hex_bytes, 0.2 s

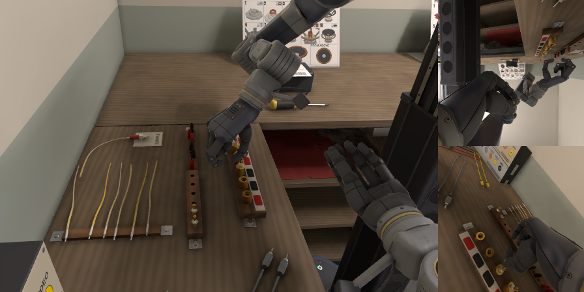R 30 423 561, -6 100 -4, -82 -7 -56, 11, tips 17 28 106, 17 66 108, 6 43 74, -10 41 66, -21 39 60. L 194 299 429, -46 -46 76, -39 -66 -64, 0, tips 15 -42 123, 21 -51 125, 4 -49 124, -12 -51 122, -27 -53 109. Base. Camera 493, 2 56 83, 100 -3 0

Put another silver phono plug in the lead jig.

8B8A1688A80A8037EDE24800800800800800800800800800800800800800800800800800800800800800FFF800800800800800800800800800800800800800800800800800800
